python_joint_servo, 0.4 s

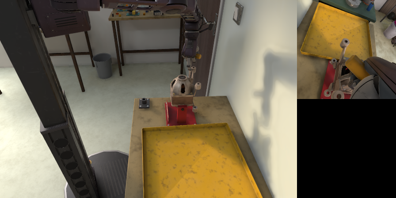R joints 83 7 -122 57 98 -76 -170, 555 -75 275, 35 14 -93, -68 -64 -36, 55, tips 11 -11 103, 18 35 55, 3 80 105, -7 30 52, -16 27 51. Torso joints 901. Base. Camera 53 -822 767, 26 74 -62, 93 -36 -4
arm.servo_j([1.453, 0.130, -2.123, 0.993, 1.708, -1.328, -2.962])
arm.gripper.move(0.055)
arm.move_thumb(0.011, -0.011, 0.103)
arm.move_index(0.018, 0.035, 0.055)
arm.move_middle(0.003, 0.080, 0.105)
arm.move_ring(-0.007, 0.030, 0.052)
arm.move_little(-0.016, 0.027, 0.051)
torso.move(0.901)
base.move(0.000, 0.000, 0.000)

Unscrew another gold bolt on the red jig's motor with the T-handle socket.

arm.servo_j([1.453, 0.133, -2.111, 0.982, 1.723, -1.342, -2.919])
arm.gripper.move(0.057)
arm.move_thumb(0.011, -0.010, 0.103)
arm.move_index(0.018, 0.037, 0.052)
arm.move_middle(0.004, 0.080, 0.105)
arm.move_ring(-0.007, 0.033, 0.049)
arm.move_little(-0.015, 0.027, 0.050)
